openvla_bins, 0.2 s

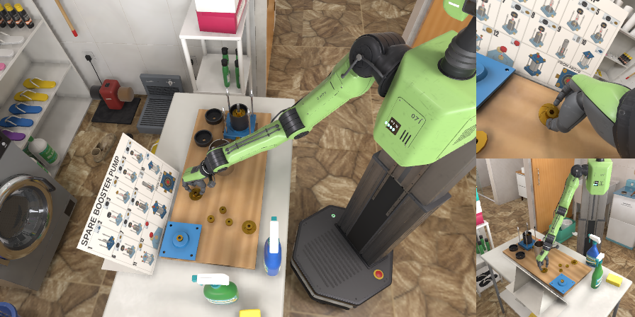R -166 125 1268, 3 66 75, -97 -18 19, 19, tips 15 23 124, 15 70 125, 6 44 75, -10 40 66. Base. Camera 1169, -7 -54 -84

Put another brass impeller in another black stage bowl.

128 131 133 128 128 127 51 128 128 128 128 128 128 128 128 128 128 128 128 128 128 128
